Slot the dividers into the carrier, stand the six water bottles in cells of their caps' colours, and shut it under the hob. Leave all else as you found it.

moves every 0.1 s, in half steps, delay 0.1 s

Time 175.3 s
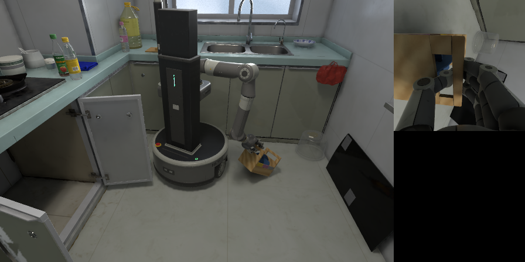C532 R611734581568566532559424528000t500487674i530494674m500505677r470496674e573590573

R550460573496506511500e529440576
R556460588496506514500
R554464598494506515500
R550464603494506515500
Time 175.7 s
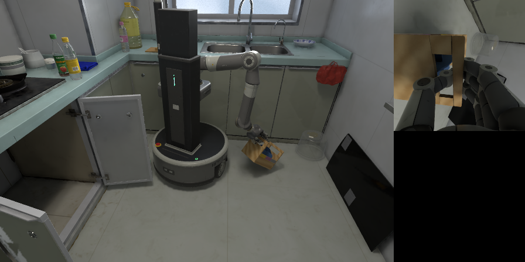C532 R620727595564572528566430528000t500487674i530494674m500505678r470496673e578580587

R547464605494508515500i500498499
R543466606494508512500
R537468608494506512500
R533466609494506512500i500497499
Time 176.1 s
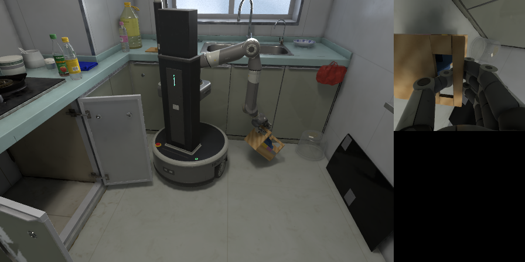C532 R631720622556580520575440527000t500487674i530494674m500505678r470496673e580566616

R528462610496506511500
R523456607499506508500
R518446590500504503500
R512432531503498488500
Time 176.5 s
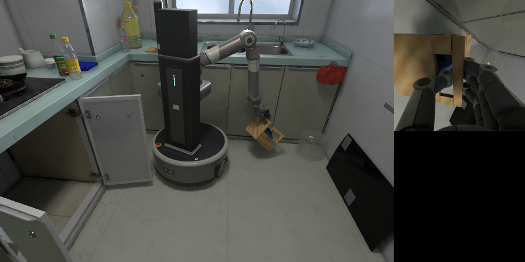C532 R637714643551584517580446525000t500487674i530493674m500505678r470496673e577559632

R505424468507494474500
R502430432511494469500
R499442434511496469500
R504458466509498475500
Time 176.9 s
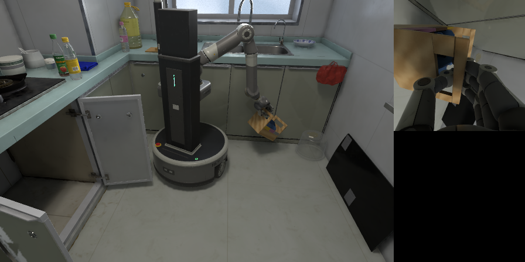C532 R639699642563574522570433524000t500488674i530493674m500505678r470496673e573551628

R508470501506500485500i500498499
R508480514
R501492504500500497500i500496497
Rm500484493
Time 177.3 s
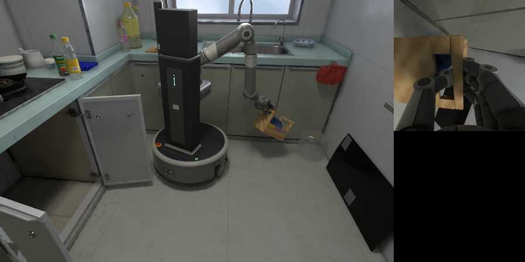C532 R640692639572565525561424521000t500487674i530494674m500505678r470495673e572550623

Ri500497498r500498499
Ri500499500r500497499
B500500496
R498496501t500520489 B500500489
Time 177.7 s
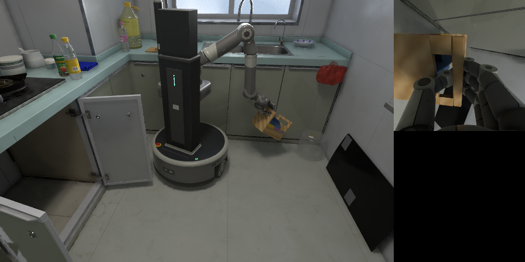C532 R640692639572565525561424521000t500487674i530493674m500505678r470496673e572550623

B500500480
R499496498 B500500471
R500498497 B500500463
B500500456
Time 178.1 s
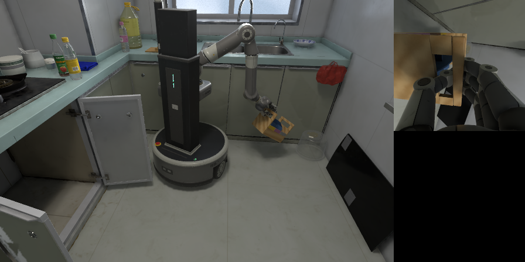C532 R642692628573565520563424517000t500487674i530494674m500505678r470496674e573550615

R499496498 B500500450
B500500444
R499496498502502499500 B500500438
R499496498r500496498 B500500433
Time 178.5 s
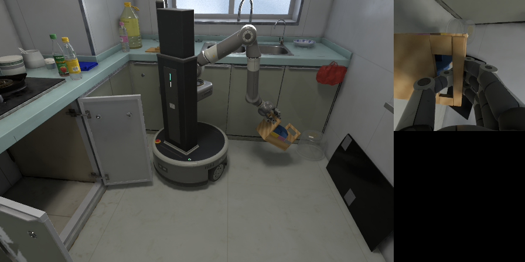C532 R643692605575565509564424508000t500487674i530494674m500505678r470496674e573550604

B500500429
B500500426
Rt500521489r500497498 B500500423
R497496500 B500500421
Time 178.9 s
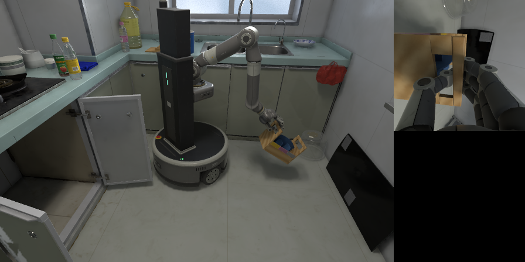C532 R636692566576565490564424491000t500487674i530494674m500505678r470496674e567550579

R497496500499500498500 B500500420
B500500419
B500500420
B500500422
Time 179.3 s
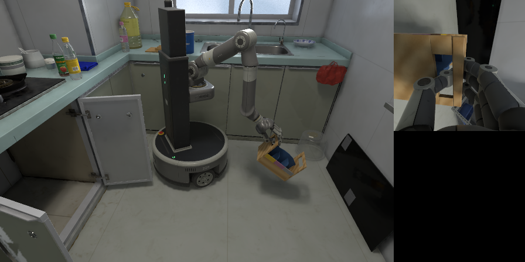C532 R622692534572564473560424478000t500487674i530494674m500505678r470495673e560550564

B500500425
B500500428
B500500432
B500500437
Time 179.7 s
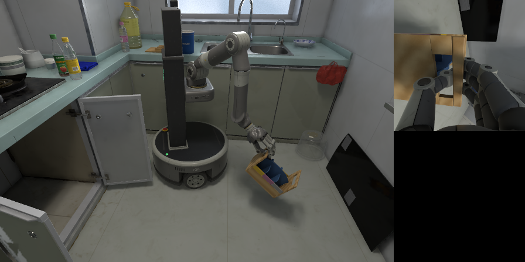C532 R600692503563564457554424464000t500487674i530494674m500505678r470495673e547550548

B500500442
B500500448
R501496502r500498499 B500500456
B500500463
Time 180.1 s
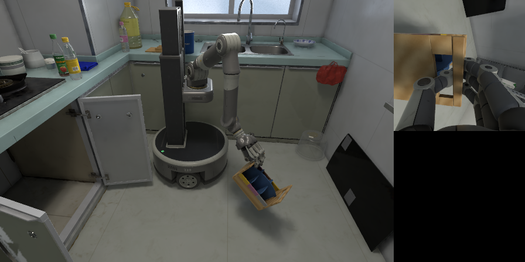C532 R579692484555564447546424455000t500487674i530494674m500505678r470495673e534550537

B500500470
B500500478
R501496502 B500500486
R502496503
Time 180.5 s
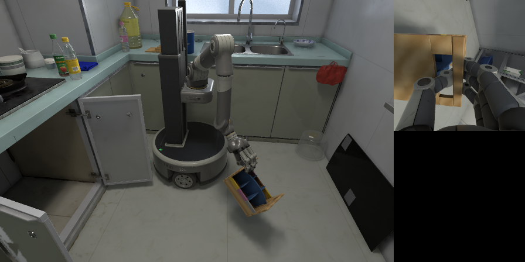C532 R566692475549564441541424450000t500487674i530494674m500505678r470495673e526550533

B501500497
B504500494
B508500489
B511500484
